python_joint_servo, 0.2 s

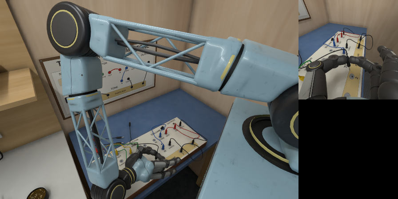R joints -8 79 21 121 -74 84 -65, 381 -46 108, -9 -93 -34, -99 10 -1, 3, tips 0 -15 158, 30 94 176, 0 11 161, -30 94 177. Torso joints 779. Base. Camera 182 341 724, 44 -68 -59, -84 -55 2
arm.servo_j([-0.140, 1.380, 0.360, 2.116, -1.298, 1.463, -1.128])
arm.gripper.move(0.003)
arm.move_thumb(0.000, -0.015, 0.158)
arm.move_index(0.030, 0.094, 0.176)
arm.move_middle(0.000, 0.011, 0.161)
arm.move_ring(-0.030, 0.094, 0.177)
torso.move(0.779)
base.move(0.000, 0.000, 0.000)

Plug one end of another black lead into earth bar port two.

arm.servo_j([-0.146, 1.409, 0.356, 2.100, -1.309, 1.451, -1.116])
arm.gripper.move(0.000)
arm.move_thumb(0.000, 0.002, 0.147)
arm.move_middle(0.000, -0.017, 0.140)
